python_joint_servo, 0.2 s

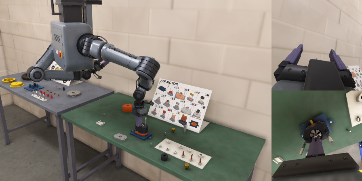R joints 71 67 -114 121 -57 -26 -46, 293 -320 935, 0 0 -100, 6 -100 0, 2. L joints -52 -6 1 138 -7 35 -4, 328 233 1246, 86 0 51, 0 -100 0, 94. Torso joints 588. Base. Camera -401 -1396 1640, 49 80 -35, 85 -52 2
right.servo_j([1.247, 1.164, -1.982, 2.107, -0.989, -0.453, -0.800])
right.gripper.move(0.002)
left.servo_j([-0.911, -0.107, 0.020, 2.407, -0.130, 0.611, -0.071])
left.gripper.move(0.094)
torso.move(0.588)
base.move(0.000, 0.000, 0.000)

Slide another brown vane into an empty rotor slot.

right.servo_j([1.257, 1.178, -1.993, 2.101, -0.981, -0.444, -1.081])
right.gripper.move(0.000)
left.servo_j([-0.911, -0.107, 0.020, 2.406, -0.130, 0.611, -0.071])
